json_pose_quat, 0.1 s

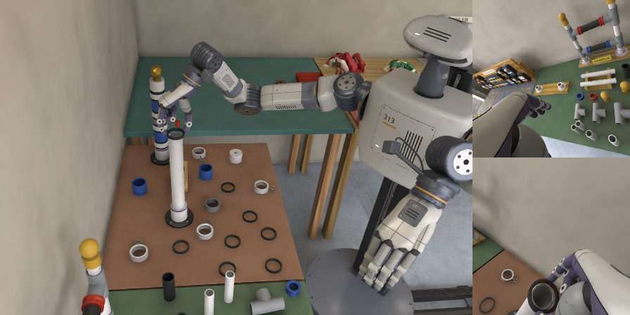R 584 -457 354, 12 21 -97, 88 -47 0, 32, tips 15 14 124, 15 77 125, 6 44 71, -10 41 64, -21 39 57. L 589 209 416, 0 0 -100, -100 0 0, 96, tips 15 12 123, 21 -106 124, 4 -106 125, -13 -107 122, -28 -104 102. Camera 1148 368 1015, -56 -56 -61, -73 68 5
{"right": {"position": [0.584, -0.457, 0.354], "rotation": [0.061, -0.850, -0.513, -0.106], "gripper": 0.032, "thumb": [0.015, 0.014, 0.124], "index": [0.015, 0.077, 0.125], "middle": [0.006, 0.044, 0.071], "ring": [-0.010, 0.041, 0.064], "little": [-0.021, 0.039, 0.057]}, "left": {"position": [0.589, 0.209, 0.416], "rotation": [0.001, 0.707, -0.707, 0.000], "gripper": 0.096, "thumb": [0.015, 0.012, 0.123], "index": [0.021, -0.106, 0.124], "middle": [0.004, -0.106, 0.125], "ring": [-0.013, -0.107, 0.122], "little": [-0.028, -0.104, 0.102]}}

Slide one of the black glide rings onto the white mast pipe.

{"right": {"position": [0.584, -0.458, 0.345], "rotation": [0.060, -0.850, -0.513, -0.106], "gripper": 0.017, "thumb": [0.015, 0.016, 0.124], "index": [0.016, 0.074, 0.125]}}
